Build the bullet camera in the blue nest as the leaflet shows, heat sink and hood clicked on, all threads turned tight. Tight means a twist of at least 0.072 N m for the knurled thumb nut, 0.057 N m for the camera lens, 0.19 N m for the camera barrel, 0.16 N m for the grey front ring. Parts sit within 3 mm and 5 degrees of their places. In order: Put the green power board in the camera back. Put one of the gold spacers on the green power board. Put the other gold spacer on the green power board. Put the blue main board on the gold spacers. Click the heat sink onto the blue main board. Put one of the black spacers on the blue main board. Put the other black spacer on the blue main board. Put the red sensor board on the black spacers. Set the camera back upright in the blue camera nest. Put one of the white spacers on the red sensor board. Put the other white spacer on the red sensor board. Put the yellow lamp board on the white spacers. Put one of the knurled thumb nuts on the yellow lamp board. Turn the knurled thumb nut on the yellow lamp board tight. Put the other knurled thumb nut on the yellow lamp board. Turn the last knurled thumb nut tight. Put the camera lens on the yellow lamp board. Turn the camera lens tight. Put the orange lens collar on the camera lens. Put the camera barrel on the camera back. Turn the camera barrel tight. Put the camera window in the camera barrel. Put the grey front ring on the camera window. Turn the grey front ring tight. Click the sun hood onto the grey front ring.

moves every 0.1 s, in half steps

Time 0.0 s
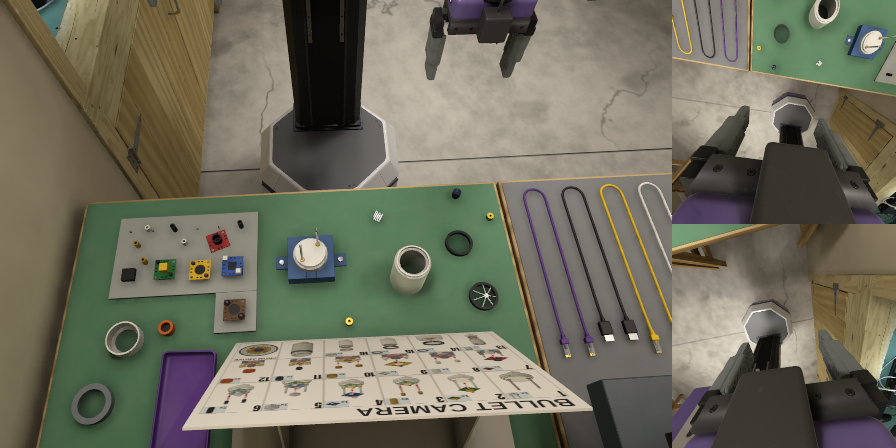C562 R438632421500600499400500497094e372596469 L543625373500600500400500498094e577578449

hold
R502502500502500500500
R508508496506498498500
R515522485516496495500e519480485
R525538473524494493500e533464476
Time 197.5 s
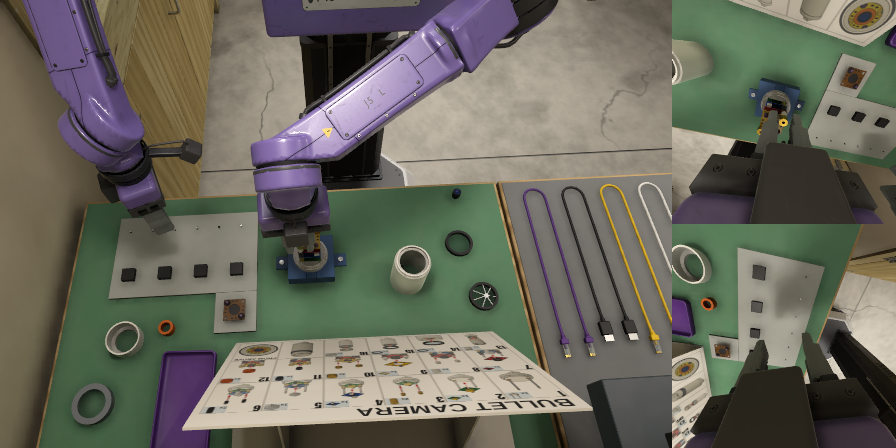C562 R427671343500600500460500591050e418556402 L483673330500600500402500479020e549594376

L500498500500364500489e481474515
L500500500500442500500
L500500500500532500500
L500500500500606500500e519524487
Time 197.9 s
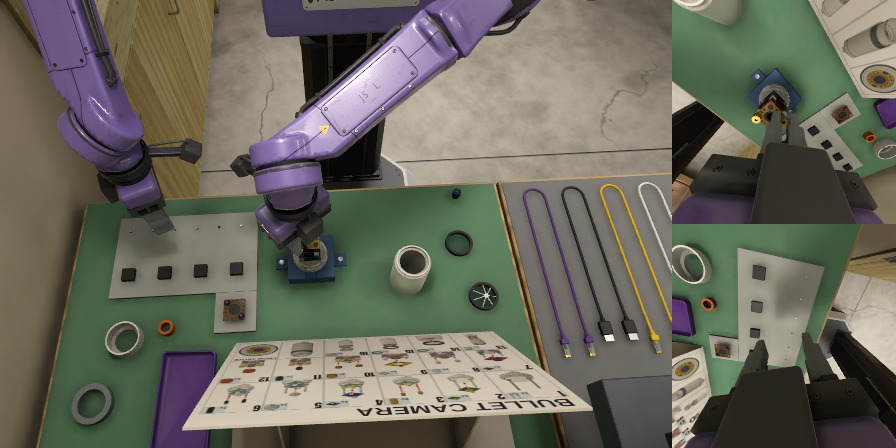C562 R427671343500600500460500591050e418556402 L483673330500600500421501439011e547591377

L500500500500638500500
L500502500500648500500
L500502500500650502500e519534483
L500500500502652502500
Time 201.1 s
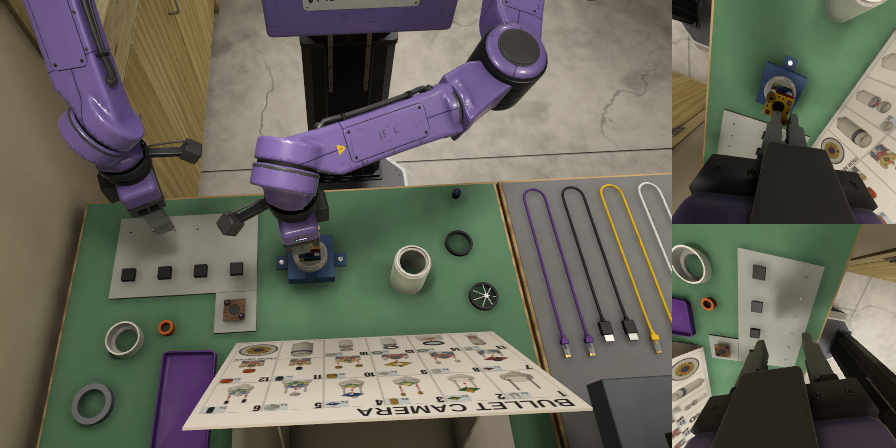C562 R427671343500600500460500591050e418556402 L483673330500600500531500405011e555622372

L500500500500354500500
L500500500500350500500e500474496
L500498500500348498500
L500498500500348498500e500472500
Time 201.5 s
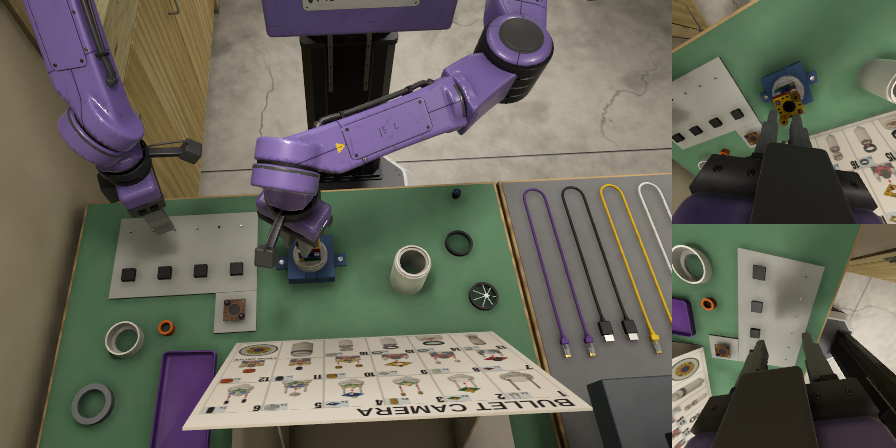C562 R427671343500600500460500591050e418556402 L483673330500600501591500458020e556617372

L500498500500348500500
L500500500500350500500e502474500
L500498500500350500500
L500500500500350498500e494472502
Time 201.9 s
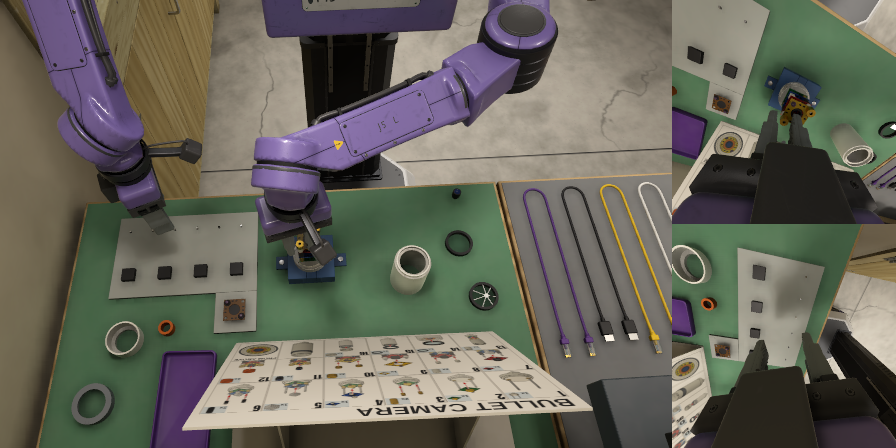C562 R427671343500600500460500591050e418556402 L483673330500600500596500530020e555613371

L500500500500348498500
L500500500500348500500e496470502
L500498500500348500500
L502498500500348500500e496468504
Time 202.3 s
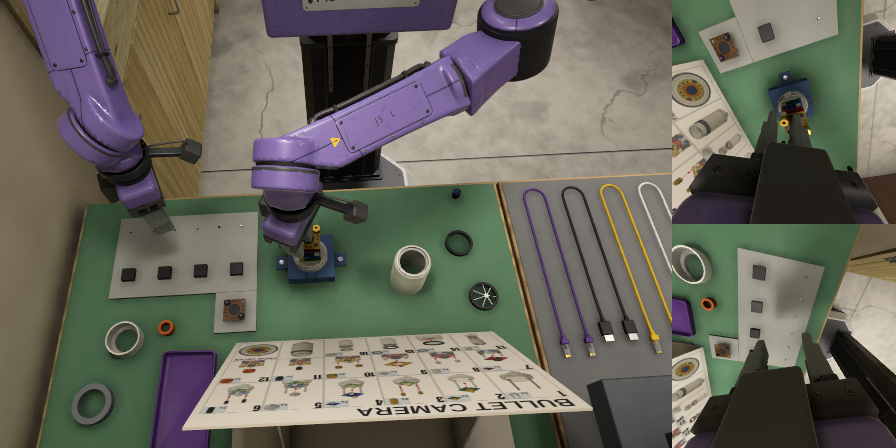C562 R427671343500600500460500591050e418556402 L483673330500600500532500595020e555607372

L502500500500350500500
L500500500500350500500e492470506
L500500502500350500500
L500498502500348500500e486470507
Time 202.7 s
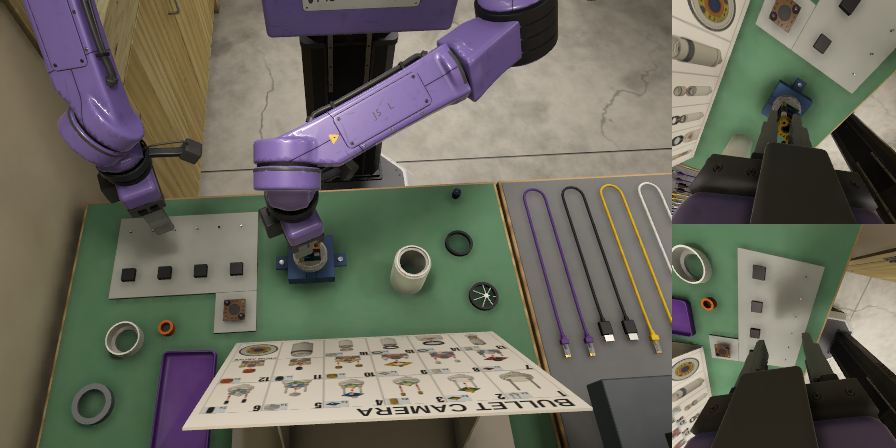C562 R427671343500600500460500591050e418556402 L483673330500600500460500592020e553602373

L500498500500348498500
L500498500500348500500e484472509
L500500500500348500500
L500500500500350500500
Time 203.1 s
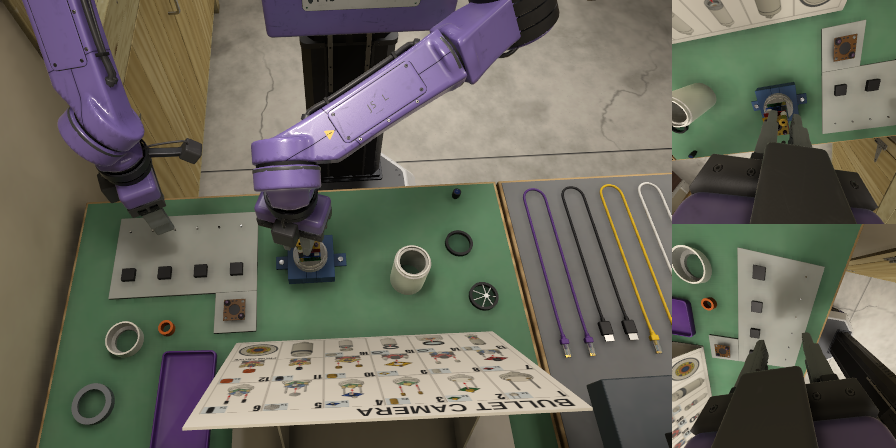C562 R427671343500600500460500591050e418556402 L483673330500600500402500520020e551597374

L502500500500350500500e483468515
L502498500500350500500
L500500500500364500489
L500500500500442500500e492490506
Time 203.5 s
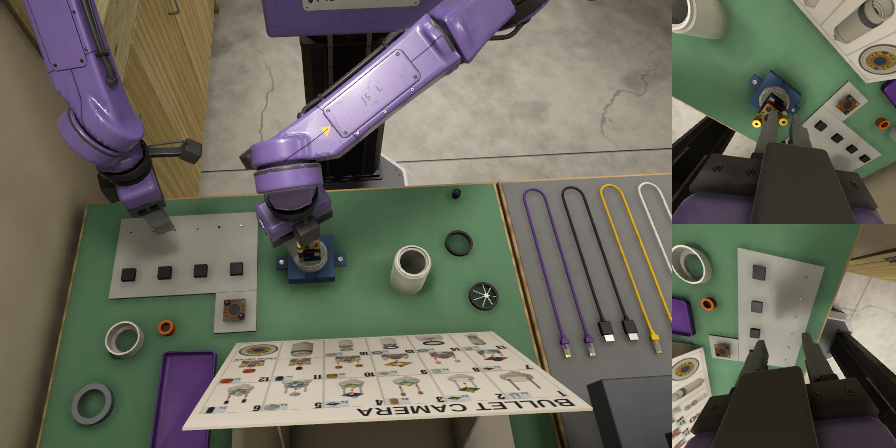C562 R427671343500600500460500591050e418556402 L483673330500600500419500442012e547592377

L500500500500532500500
L500500500500606500500e519526485
L500500500500638500497
L500500500500648500506
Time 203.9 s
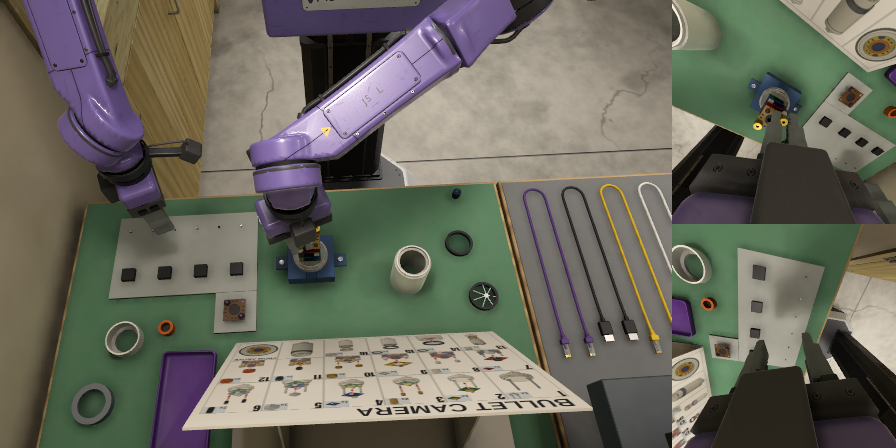C562 R427671343500600500460500591050e418556402 L483673330500600500408501461011e549594376

L500500500500650502500e521532485
L500502500500652500500
L500502500500652500500e519538487
L500502500500652500500
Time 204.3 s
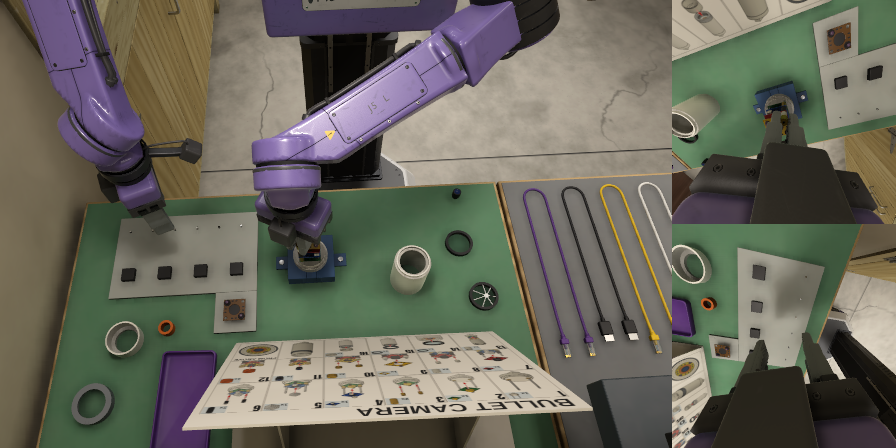C562 R427671343500600500460500591050e418556402 L483673330500600500415500552011e552599374

L500500500502650500500
L500500500502650500500e516538493
L500500500502650500500
L500500500500652500500
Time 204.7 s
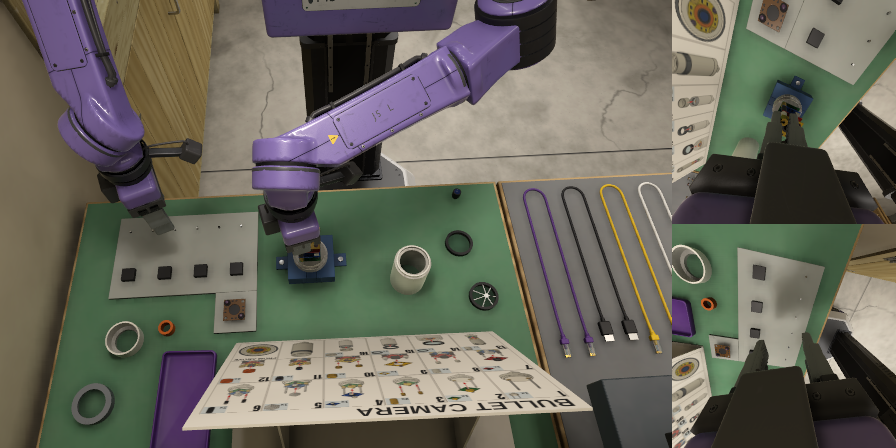C562 R427671343500600500460500591050e418556402 L483673330500600500472500596011e554605372

L500502500500652502500e512532495
L500502500500652502500
L500500500500650500500e510538497
L500500500500650500500
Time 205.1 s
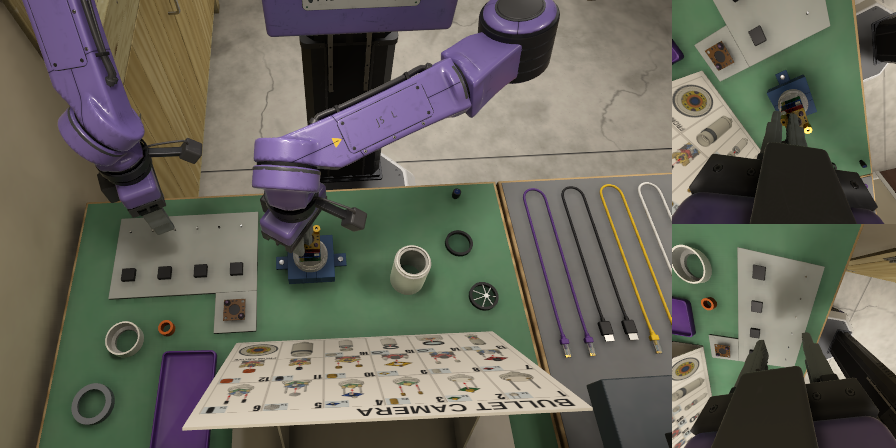C562 R427671343500600500460500591050e418556402 L483673330500600500562500579011e555610372

L500500500500650500500
L500502500500652500500e502534500
L500500500500652502500
L500500500500652502500e502532500
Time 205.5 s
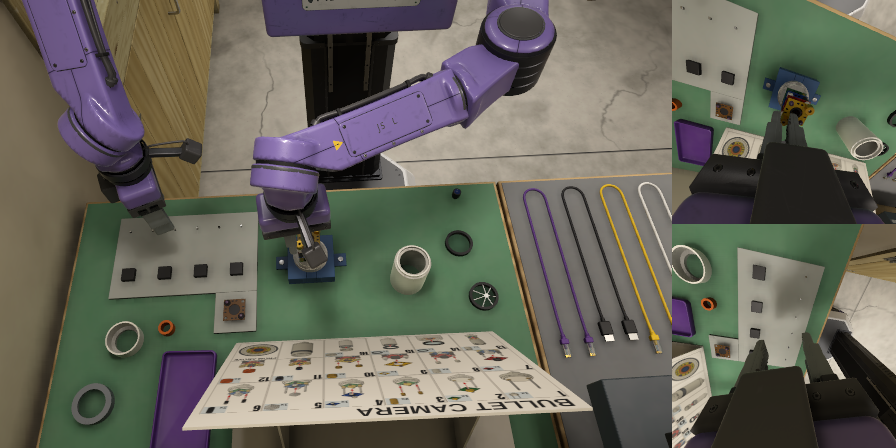C562 R427671343500600500460500591050e418556402 L483673330500600500600500507011e555615371

L500502500500650500500
L500500500500650500500e496534502
L500500500500652500500
L500500500502652500500
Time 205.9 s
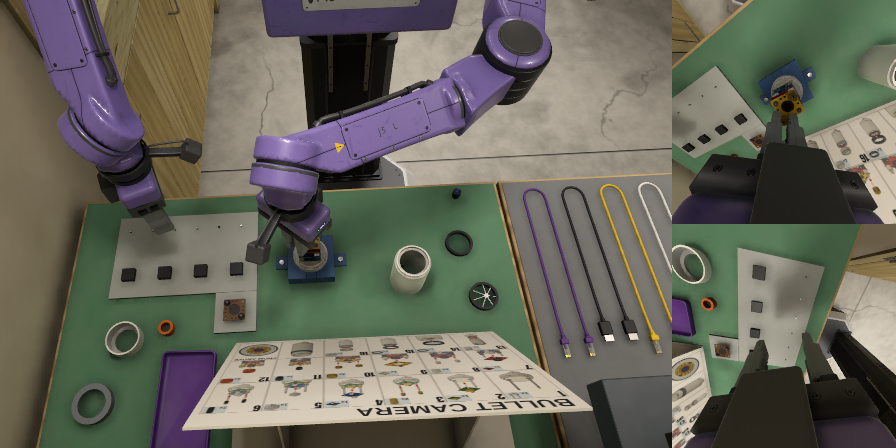C562 R427671343500600500460500591050e418556402 L483673330500600500572500430011e555620372

L500502500500644500500e498526504
L500502500500604500500
hold
L500500500500522500500
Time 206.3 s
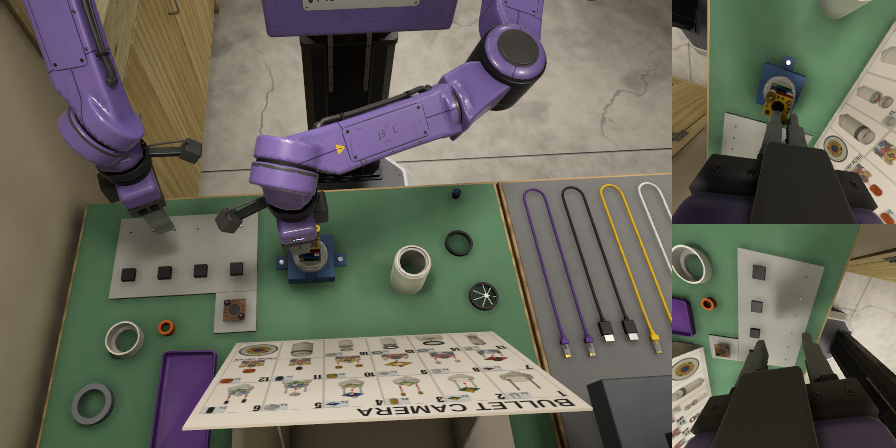C562 R427671343500600500460500591050e418556402 L483673330500600500515500401011e555623372

hold
hold
hold
L500500500500454500510
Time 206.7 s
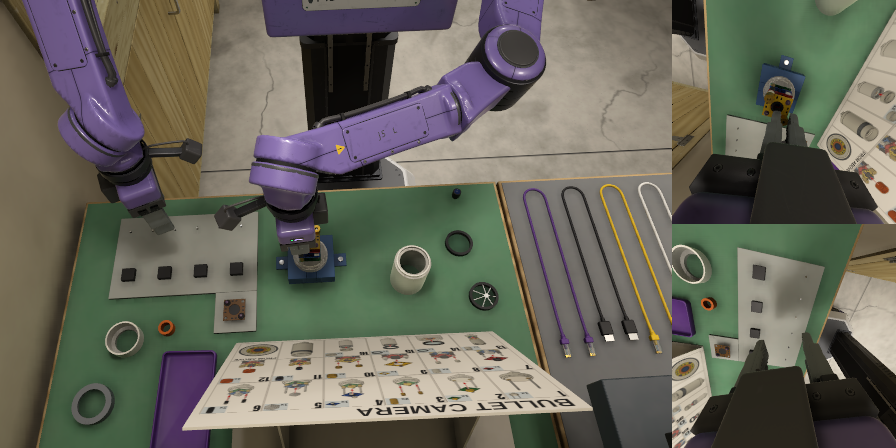C562 R427671343500600500460500591050e418556402 L483673330501600500512500401011e555623372

L500500500500408500509e502484498
L500500500500368500500
L500498500500354500500e502480498
L502498500500350500500
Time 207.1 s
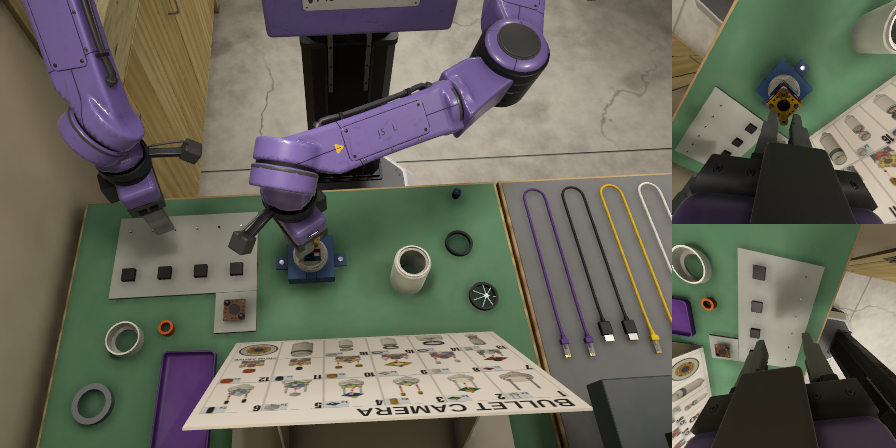C562 R427671343500600500460500591050e418556402 L483673330500600500565500424020e555620372

L502500500500350500500
L500500500500348500500e506472500
L500500500500348500500
L500500500500348500500e500474500
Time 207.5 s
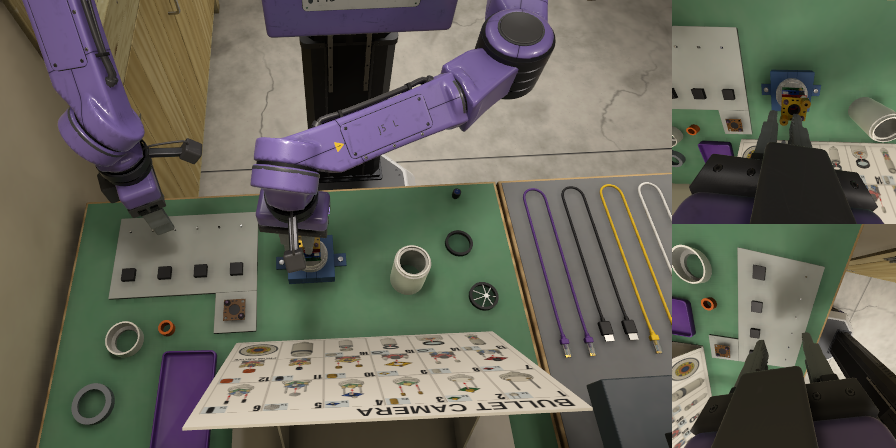C562 R427671343500600500460500591050e418556402 L483673330500600501600500499020e555615371

L500498500500350500500
L500498502500350500500e498470500
L500500502500350500500
L500500500500348498500e494470504
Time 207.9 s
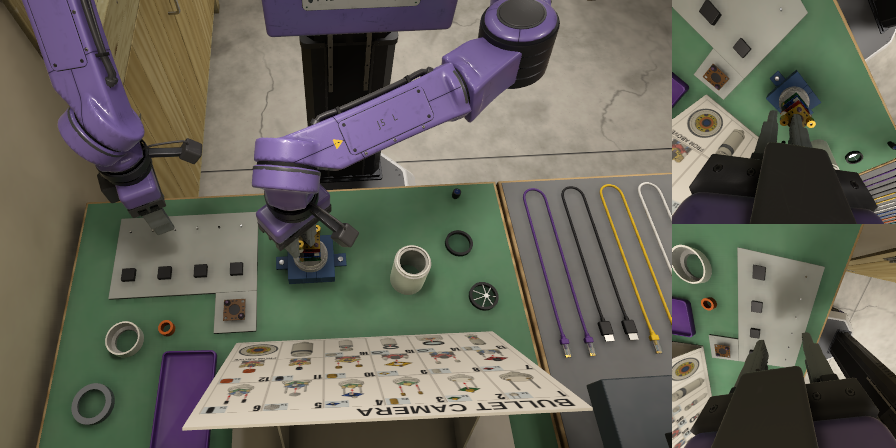C562 R427671343500600500460500591050e418556402 L483673330500600500568500573020e555610371

L500500500500348498500
L500498500500348500500e490472503
L500498500500348500500
L502498500500350500500
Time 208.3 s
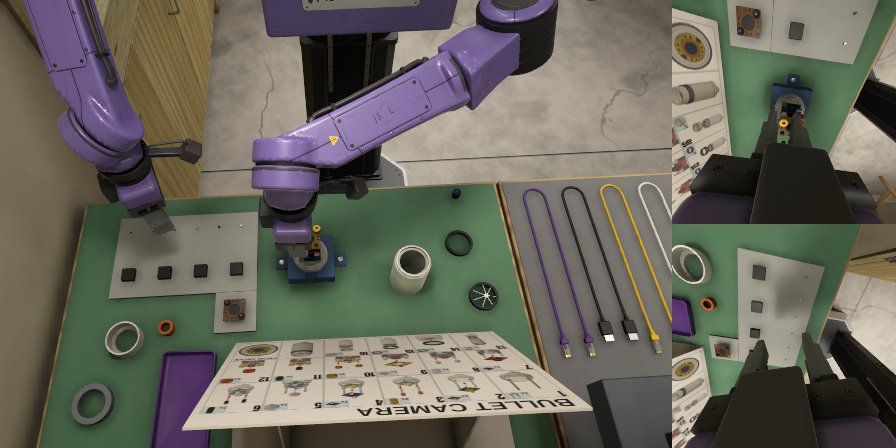C562 R427671343500600500460500591050e418556402 L483673330500600500500500600020e554605372

L502500500500350500500e490468507
L502500500500350500500
L500500500500348500500e488472509
L500500500500348500500
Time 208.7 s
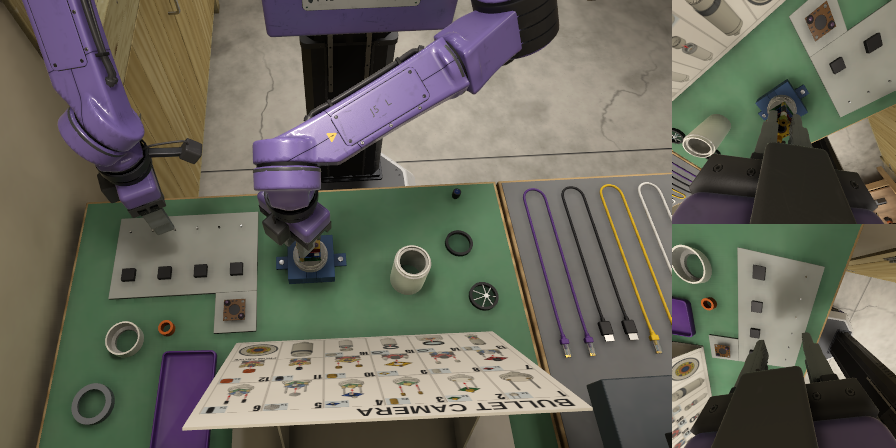C562 R427671343500600500460500591050e418556402 L483673330500600500419500559020e552600373

L500498500500348500500
L500498500500350500500e481468513
L500498500500350500500
L500500500500350500500e481474513
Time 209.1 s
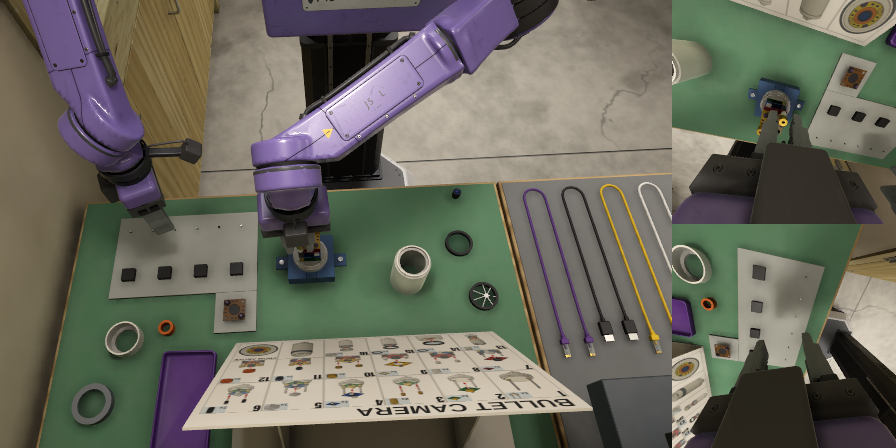C562 R427671343500600500460500591050e418556402 L483673330500600500402500479020e549594376

L500500500500364500489
L500500500500442500500
L500500500500532500500e506508496
L500500500500606500500
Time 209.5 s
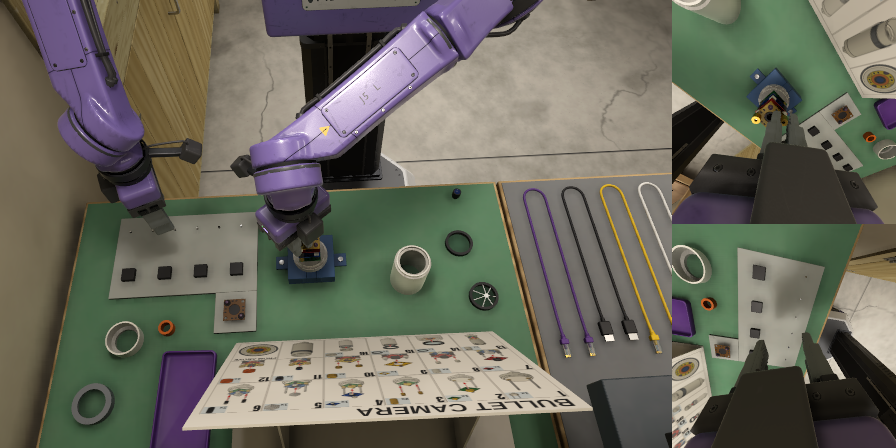C562 R427671343500600500460500591050e418556402 L483673330500600500421500439011e547592377

L502500500500638500500e525530485
L502500500500648500497
L500500500500650500506
L500500500500650500500e517534487
